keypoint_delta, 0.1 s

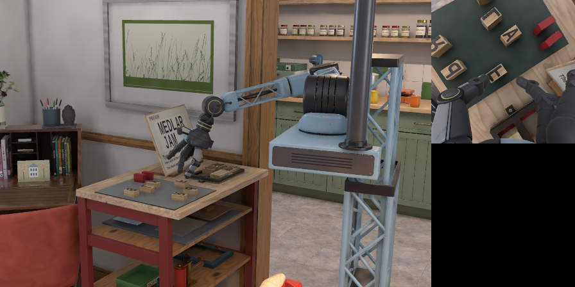R -116 553 2071, -40 91 -13, -40 -4 92, 56, tips 0 -40 176, 30 124 157, 0 38 178, -30 124 157. Base. Camera 616, 0 21 98, 100 -1 0

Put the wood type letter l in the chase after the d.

R441502475534497476488498458t500500500i500500500m500501500r500500500 B500500500
